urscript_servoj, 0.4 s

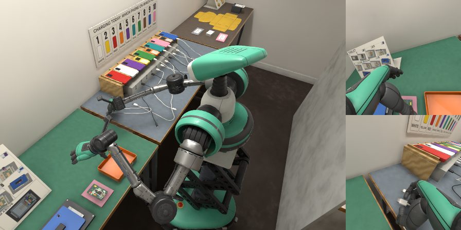R joints 80 -10 -87 43 29 -79 130, 673 58 29, 37 22 -90, 51 -86 0, 11, tips 17 28 107, 17 66 108, 7 44 75, -10 40 66, -21 39 59. L joints 6 54 33 124 53 -96 36, 436 428 203, 7 -16 -98, -91 -42 0, 96, tips 15 12 123, 21 -106 124, 4 -106 125, -13 -107 122, -28 -104 102. Torso joints 227. Base. Camera -66 763 1014, 27 -64 -72, -89 -45 6
servoj([1.4002, -0.1667, -1.5214, 0.7520, 0.5051, -1.3783, 2.2658]) # right
rq_move(225) # right
set_thumb([0.017, 0.028, 0.107]) # right
set_index([0.017, 0.066, 0.108]) # right
set_middle([0.007, 0.044, 0.075]) # right
set_ring([-0.010, 0.040, 0.066]) # right
set_little([-0.021, 0.039, 0.059]) # right
servoj([0.0981, 0.9387, 0.5716, 2.1697, 0.9307, -1.6772, 0.6348]) # left
rq_move(0) # left
set_thumb([0.015, 0.012, 0.123]) # left
set_index([0.021, -0.106, 0.124]) # left
set_middle([0.004, -0.106, 0.125]) # left
set_ring([-0.013, -0.107, 0.122]) # left
set_little([-0.028, -0.104, 0.102]) # left
set_torso([0.227])
set_base([0.000, 0.000, 0.0000])

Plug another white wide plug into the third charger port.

servoj([1.3905, -0.1717, -1.5501, 0.7417, 0.4711, -1.3773, 2.2813]) # right
set_thumb([0.018, 0.028, 0.107]) # right
set_base([0.000, 0.000, 0.0001])
